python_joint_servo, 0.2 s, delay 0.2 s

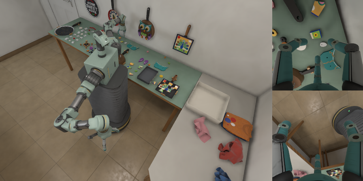R joints 152 93 -127 107 -148 152 25, 310 -538 205, 0 0 -100, -31 95 0, 142, tips 0 -82 147, 71 41 147, -71 41 147. L joints 85 134 -88 62 -124 105 -28, -144 793 113, -7 8 -99, 25 97 6, 62, tips 0 39 147, 34 -19 147, -34 -20 147. Torso joints 321. Base. Camera 551 -760 1128, -16 58 -80, 94 33 5
right.servo_j([2.654, 1.615, -2.219, 1.870, -2.581, 2.653, 0.437])
right.gripper.move(0.142)
right.move_thumb(0.000, -0.082, 0.147)
right.move_index(0.071, 0.041, 0.147)
right.move_middle(-0.071, 0.041, 0.147)
left.servo_j([1.475, 2.332, -1.543, 1.091, -2.164, 1.831, -0.489])
left.gripper.move(0.062)
left.move_thumb(0.000, 0.039, 0.147)
left.move_index(0.034, -0.019, 0.147)
left.move_middle(-0.034, -0.020, 0.147)
torso.move(0.321)
base.move(0.000, 0.000, 0.000)

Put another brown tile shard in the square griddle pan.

left.servo_j([1.467, 2.315, -1.551, 1.035, -2.160, 1.819, -0.522])
